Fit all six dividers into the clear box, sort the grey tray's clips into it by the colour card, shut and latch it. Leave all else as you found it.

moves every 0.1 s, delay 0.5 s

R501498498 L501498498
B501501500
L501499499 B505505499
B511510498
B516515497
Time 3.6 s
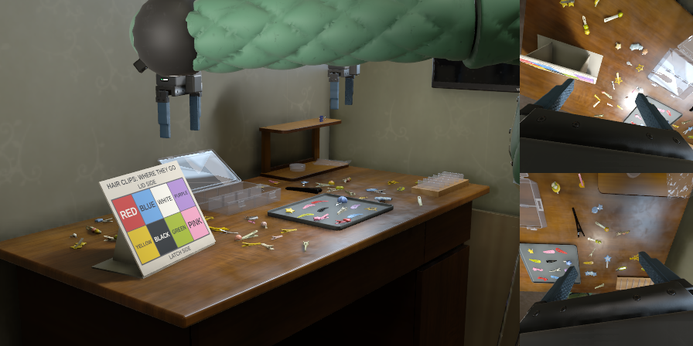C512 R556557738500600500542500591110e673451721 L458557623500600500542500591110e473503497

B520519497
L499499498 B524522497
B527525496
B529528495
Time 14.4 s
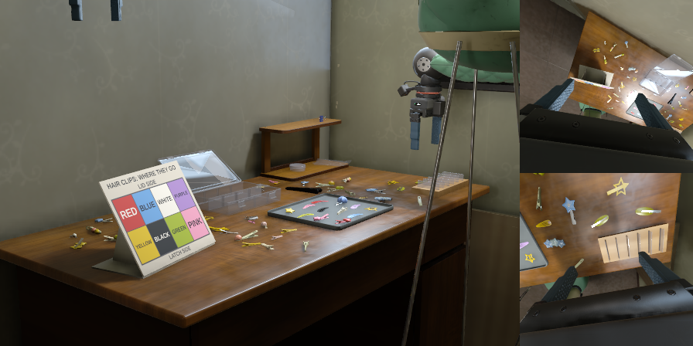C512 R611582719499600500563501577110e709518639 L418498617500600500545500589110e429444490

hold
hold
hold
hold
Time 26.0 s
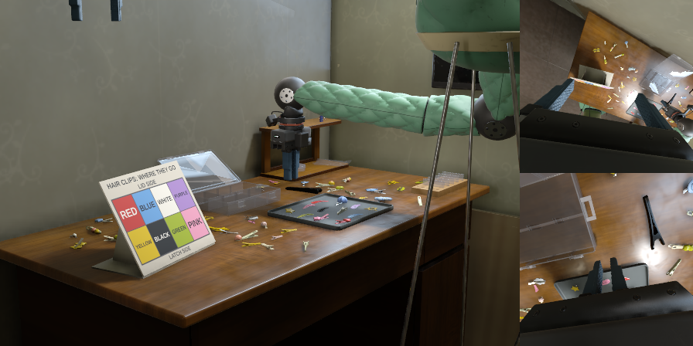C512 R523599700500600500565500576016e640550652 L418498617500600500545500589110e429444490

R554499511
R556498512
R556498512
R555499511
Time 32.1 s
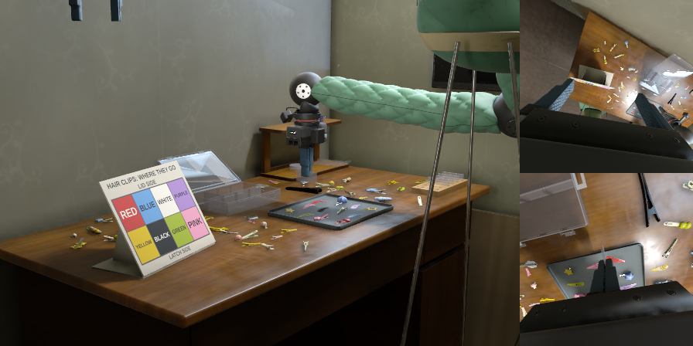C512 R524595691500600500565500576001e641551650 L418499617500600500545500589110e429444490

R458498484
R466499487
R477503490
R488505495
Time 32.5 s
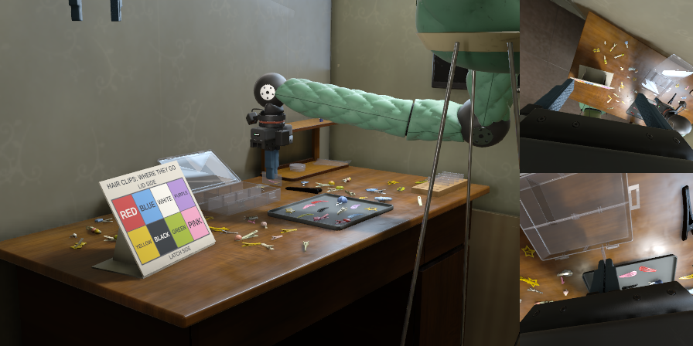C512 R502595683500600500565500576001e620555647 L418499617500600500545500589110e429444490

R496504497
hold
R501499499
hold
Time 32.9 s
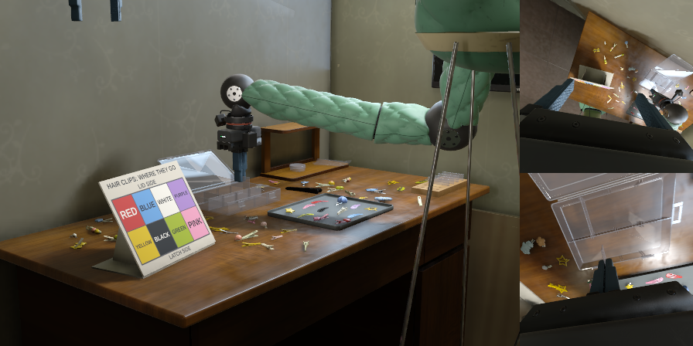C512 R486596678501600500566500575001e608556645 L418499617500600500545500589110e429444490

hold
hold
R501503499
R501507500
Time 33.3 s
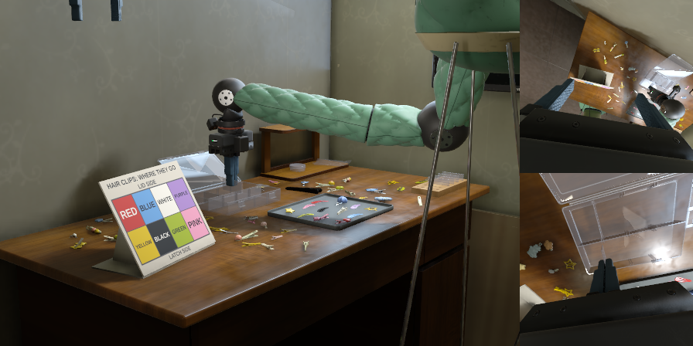C512 R483598677500600500566500575001e605556644 L418498617500600500545500589110e429444490

R501507499
R500503499
R501501499
R501500498
R501500498
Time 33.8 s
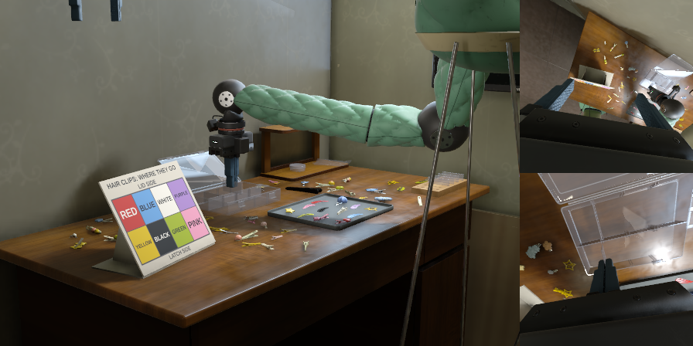C512 R483600677500600500566500575001e605556644 L418499616500600500545500589110e429444490

R500499497
R500499498
R499499498
R500499499
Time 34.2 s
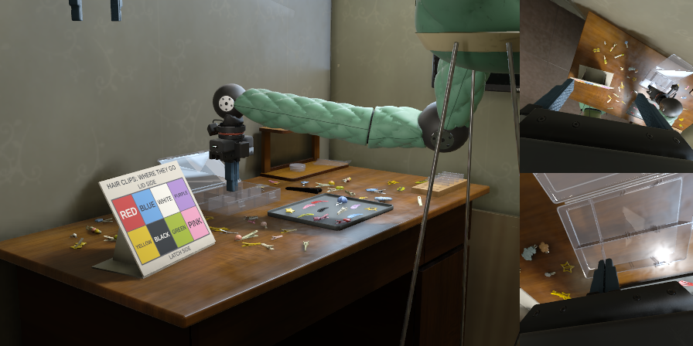C512 R483601677500600500566500575001e605556644 L418498617500600500545500589110e429444490

R501499500
R502500500
hold
hold
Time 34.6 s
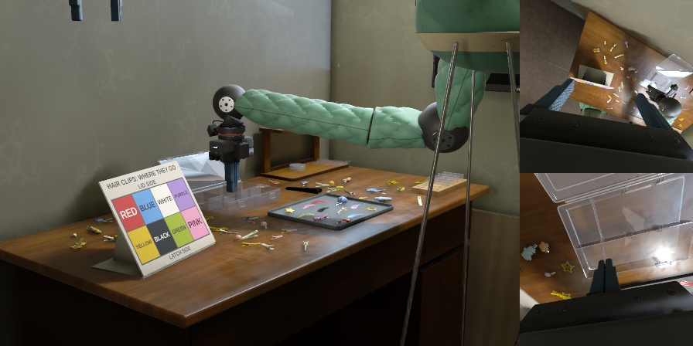C512 R482601676500600500566500575001e605556643 L418498617500600500545500589110e429444490

hold
hold
R500504498
R500509498
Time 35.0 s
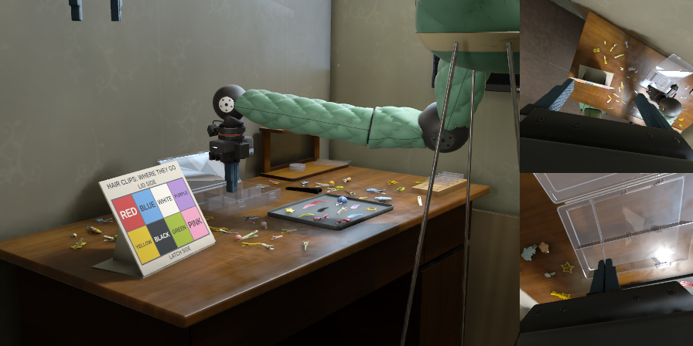C512 R483602677500600500566500575001e605556644 L418498617500600500545500589110e429444490

R501511499
R501511500
R501509499
R500504499501500500515
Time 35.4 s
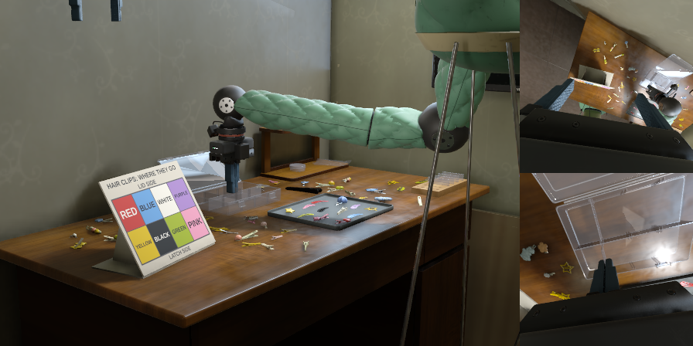C512 R483603677500600500566500575001e605556643 L418498617500600500545500589110e429444490

R500500499
hold
hold
hold
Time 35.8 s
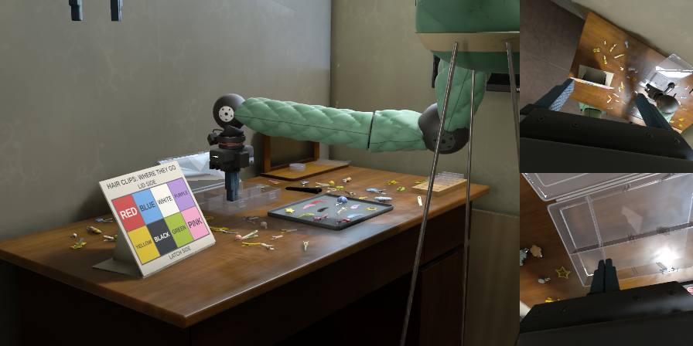C512 R483608677500600500566500575001e605557642 L418498617500600500545500589110e429444490

hold
R501487499
R503477500
R515474505
R530478510
R542487514
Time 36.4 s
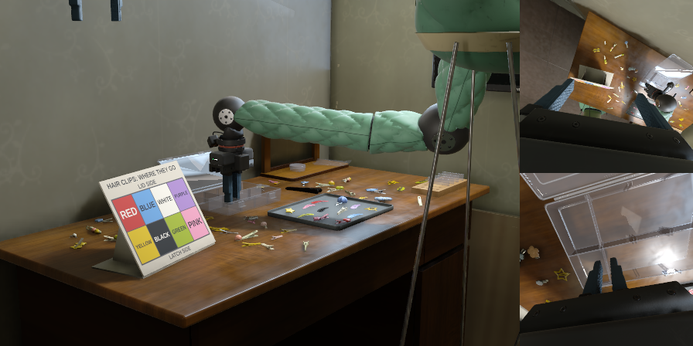C512 R483609676500600501566499575016e605557642 L418498617500600500545500589110e429444490

R549494517
R551499517
R551499518
R552499519500499500500
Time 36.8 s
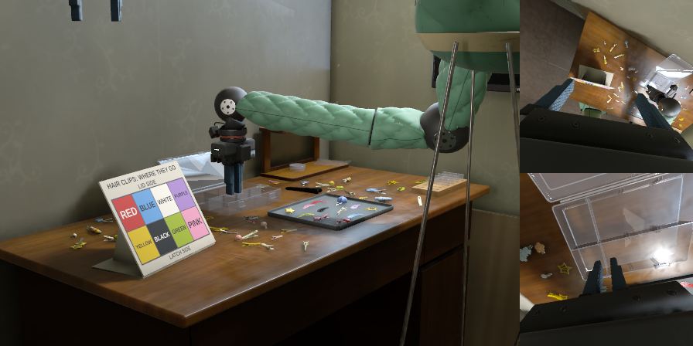C512 R485602678500600501566499575016e608556644 L418499617500600500545500589110e429444490

R552499518
R553499518
R552498517
R552498518
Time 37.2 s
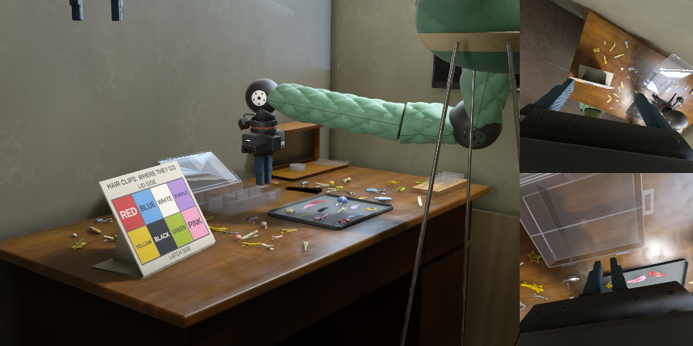C512 R507599686500600501566500575016e631554648 L418498617500600500545500589110e429444490

R551499518
R553499519
R552499518
R552499518
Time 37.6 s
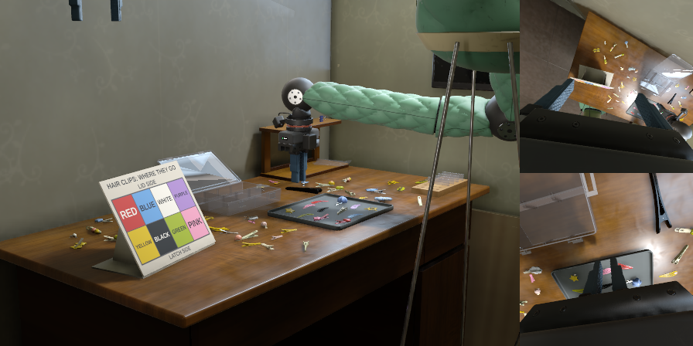C512 R530599694500600501565500576016e652549650 L418498617500600500545500589110e429444490

R552499518
R552499517
R553498518
R553498518e527484494
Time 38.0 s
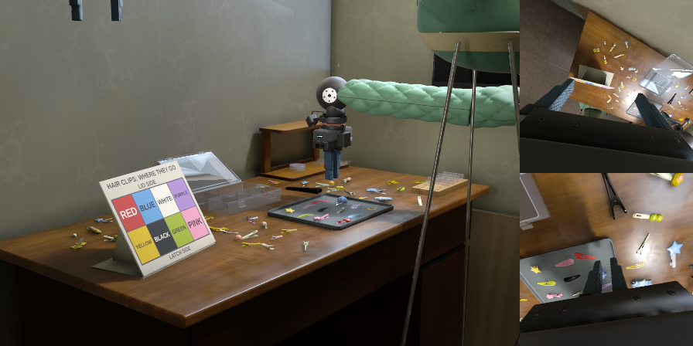C512 R549599701500600501565500576016e666543650 L418498617500600500545500589110e429444490

R551499518e524486493
R552499518
R552499518
R552498518500499500500
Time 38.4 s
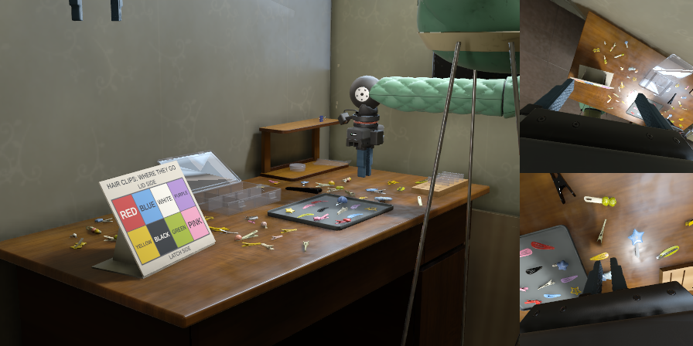C512 R574599710500600500565500576016e687533647 L418498617500600500545500589110e429444490

R551499518
R545499515
R538499512
R527502509
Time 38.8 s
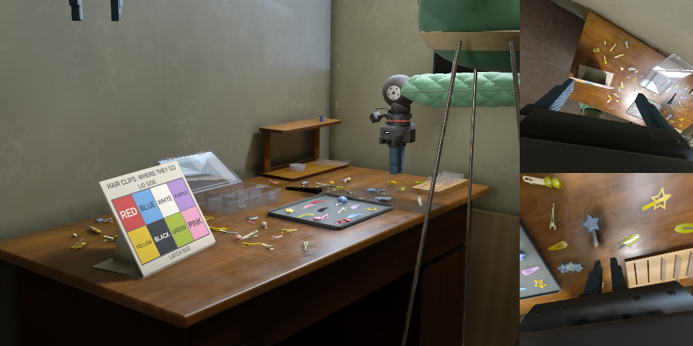C512 R594599718500600500565500576016e697528644 L418498617500600500545500589110e429444490

R515505505
hold
R502500499
hold
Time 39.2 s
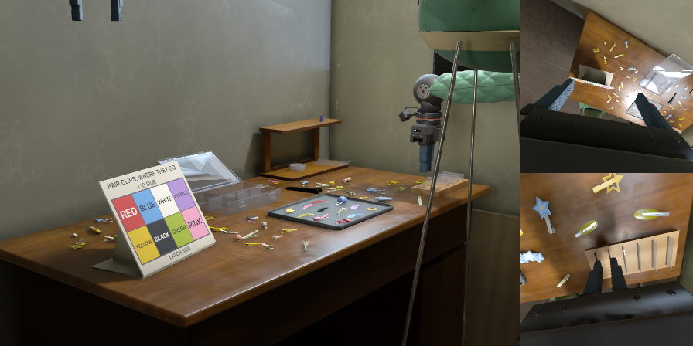C512 R615599726499600500564500577016e707521640 L418498617500600500545500589110e429444490

hold
R500503498
R500508499
R500511499
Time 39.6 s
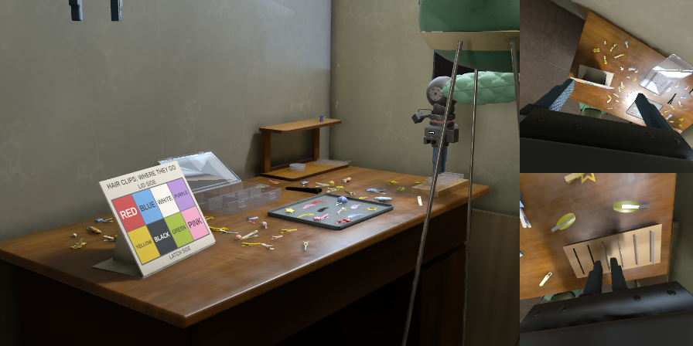C512 R623601729500600500564500577016e709519639 L418499617500600500545500589110e429444490

R500511499
R501508499
R501506499
R500503498
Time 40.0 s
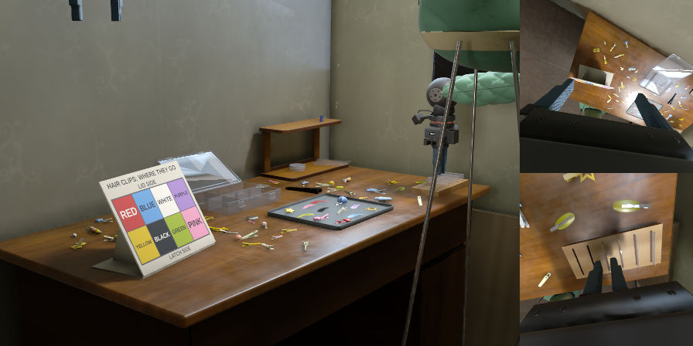C512 R623602728500600500564500577016e709519639 L418498617500600500545500589110e429444490

R500501498
hold
R500499499500500500484
hold
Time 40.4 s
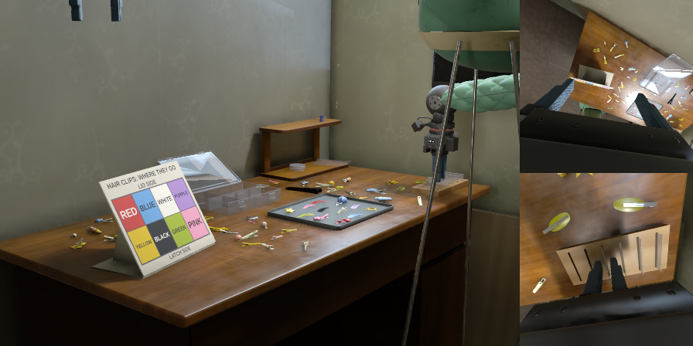C512 R623607729500600500564500577016e708521638 L418499617500600500545500589110e429444490

hold
R501498499
hold
hold
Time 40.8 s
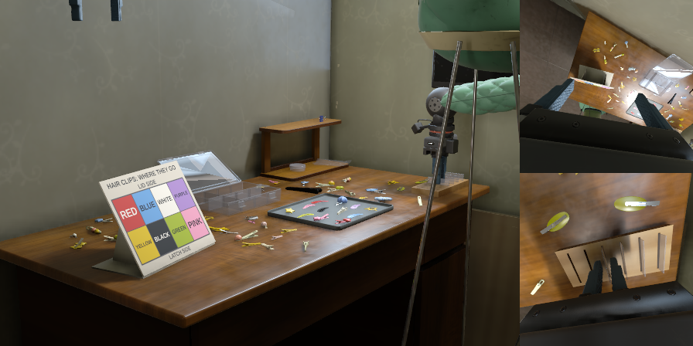C512 R623608728500600500564500577010e707522638 L418498616500600500545500589110e429444490

R500487499
R499476498
R489468496
R477468493
R462478491
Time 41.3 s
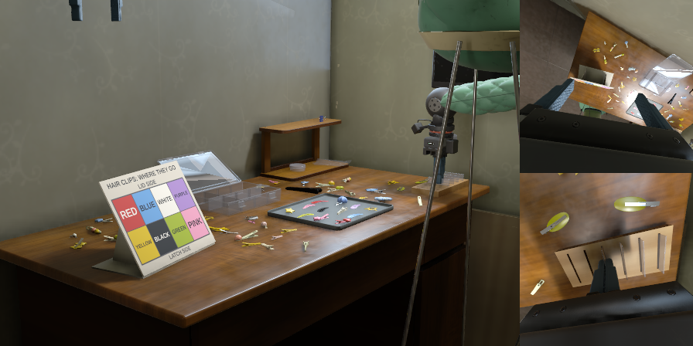C512 R623608728500600500564500577001e707522638 L418498617500600500545500589110e429444490

R451490488
R446497488
R446499487
R446498487
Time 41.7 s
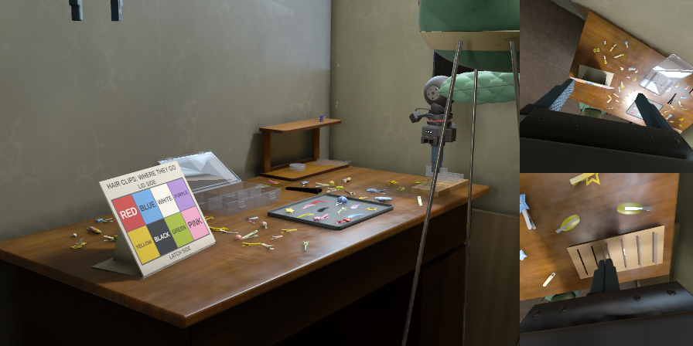C512 R618597727500600500564500577001e708519640 L418498616500600500545500589110e429444490

R447498487
R447497487
R447498487500501500500e456522513
R445498487
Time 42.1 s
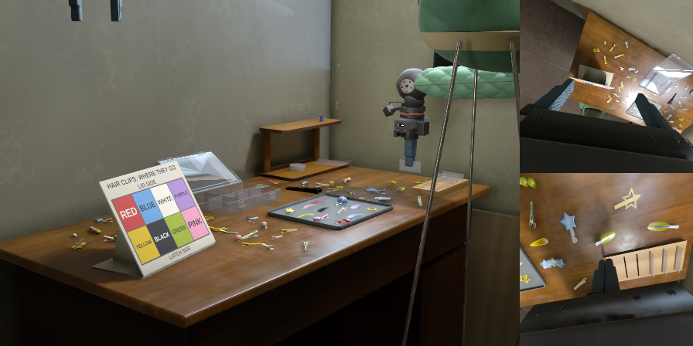C512 R596595723500600500564500577001e697525648 L418499617500600500545500589110e429444490

R446498486
R446498487
R447498487
R445498487
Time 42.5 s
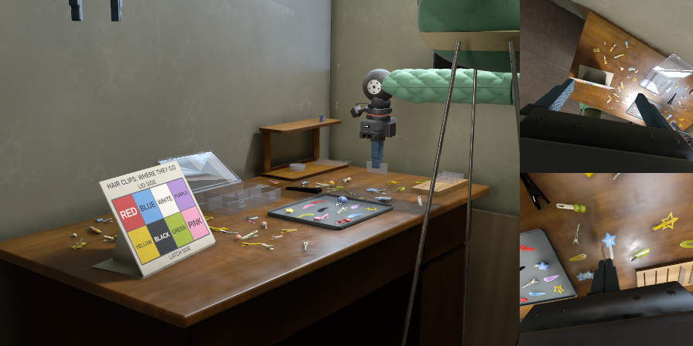C512 R572595718500600500565500576001e682532654 L418498617500600500545500589110e429444490

R446498486
R447497487
R446498487
R446498487
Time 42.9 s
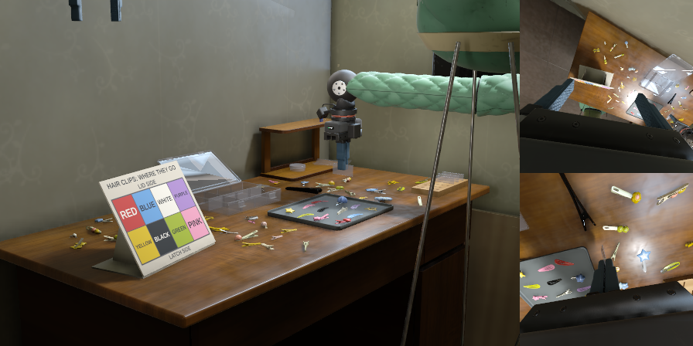C512 R552595713501600500565500576001e668538657 L418499617500600500545500589110e429444490

R445498486
R447498487
R446498487
R447497487500501501500
